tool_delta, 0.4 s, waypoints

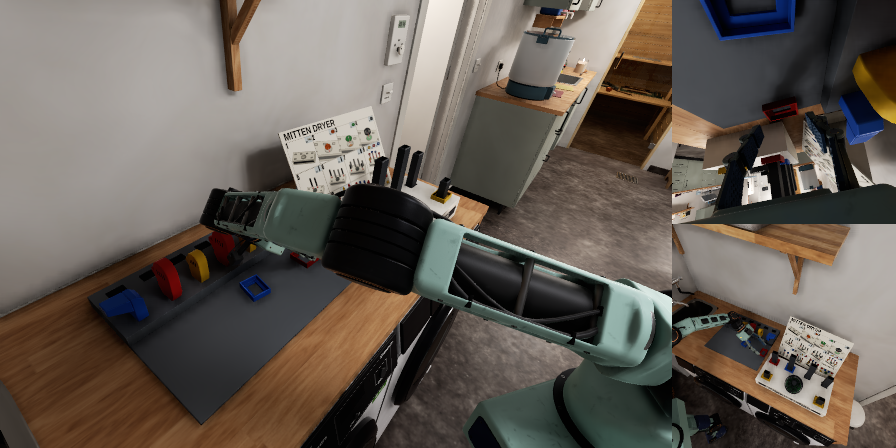R -45 543 651, 43 71 56, -79 0 61, 75. Base. Camera 604, 5 58 81, 100 -9 0

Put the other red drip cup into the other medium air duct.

R511500519 B500500500
